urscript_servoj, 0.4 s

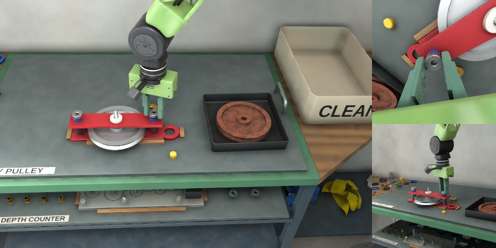R joints -4 46 101 0 33 -91, 874 54 83, 0 0 -100, 100 7 0, 27. Torso joints 658. Camera 567 758 775, 21 -70 -68, -94 -33 4
servoj([-0.0661, 0.7994, 1.7677, 0.0013, 0.5756, -1.5804])
rq_move(190)
set_torso([0.658])

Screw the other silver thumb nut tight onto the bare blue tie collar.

servoj([-0.0659, 0.7993, 1.7682, 0.0025, 0.5745, -0.9005])
rq_move(254)
